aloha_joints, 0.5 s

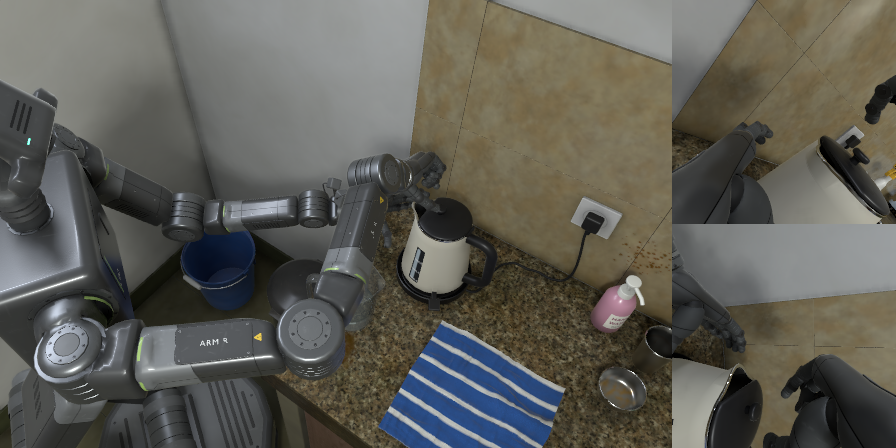R joints 92 22 -84 73 56 -53 -14, 686 -72 276, 58 -33 -74, 49 87 0, 27, tips 15 18 125, 15 76 125, 6 44 74, -10 40 66, -21 39 60. L joints 34 -1 -27 71 -3 -20 100, 672 -30 144, 52 -84 -17, -85 -53 0, 96, tips 15 36 106, 21 -129 107, 4 -131 108, -13 -131 104, -30 -123 86. Torso joints 335. Camera 227 -681 1139, 23 57 -79, 92 -39 -1
[0.587, -0.021, -0.463, 1.247, -0.046, -0.352, 1.744, 1.00, 0.015, 0.036, 0.106, 0.021, -0.129, 0.107, 0.004, -0.131, 0.108, -0.013, -0.131, 0.104, -0.030, -0.123, 0.086, 1.603, 0.380, -1.457, 1.280, 0.972, -0.924, -0.242, 0.28, 0.015, 0.018, 0.125, 0.015, 0.076, 0.125, 0.006, 0.044, 0.074, -0.010, 0.040, 0.066, -0.021, 0.039, 0.060, 0.335]

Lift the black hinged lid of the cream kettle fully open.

[0.587, -0.021, -0.463, 1.248, -0.045, -0.352, 1.744, 1.00, 0.015, 0.036, 0.107, 0.021, -0.130, 0.107, 0.004, -0.131, 0.108, -0.013, -0.131, 0.104, -0.031, -0.124, 0.084, 1.574, 0.376, -1.460, 1.247, 0.961, -0.886, -0.258, 0.28, 0.015, 0.018, 0.124, 0.015, 0.076, 0.125, 0.006, 0.044, 0.074, -0.010, 0.040, 0.066, -0.021, 0.039, 0.060, 0.335]
